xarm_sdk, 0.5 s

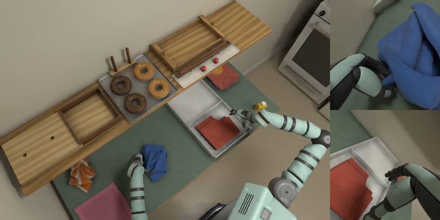R 500 -351 222, 0 0 -100, 100 0 0, 81, tips 13 -10 103, 18 89 104, 3 90 105. L 697 186 13, 0 1 -100, -84 55 0, 21, tips 13 -23 104, 18 -57 105, 4 -57 105. Base. Camera 297 306 1473, 36 -27 -89, -62 -79 -1
right.set_servo_cartesian([500.4, -350.6, 222.3, 179.9, 0.2, 90.0])
right.set_gripper_position(850)
right.move_thumb(12.6, -10.3, 103.3)
right.move_index(17.8, 89.0, 104.3)
right.move_middle(3.4, 89.6, 105.3)
left.set_servo_cartesian([696.7, 186.4, 13.0, 179.9, 0.4, -123.1])
left.set_gripper_position(224)
left.move_thumb(13.0, -23.1, 103.9)
left.move_index(17.7, -56.7, 105.0)
left.move_middle(3.7, -57.4, 105.1)
base.move(0.0, 0.0, 0.0)

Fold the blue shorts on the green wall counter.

right.set_servo_cartesian([500.5, -350.6, 222.2, 179.9, 0.3, 90.0])
left.set_servo_cartesian([696.7, 186.4, 12.7, 179.9, 0.4, -123.2])
left.set_gripper_position(92)
left.move_thumb(12.7, -28.3, 104.7)
left.move_index(17.8, -49.6, 105.5)
left.move_middle(3.7, -48.0, 105.4)
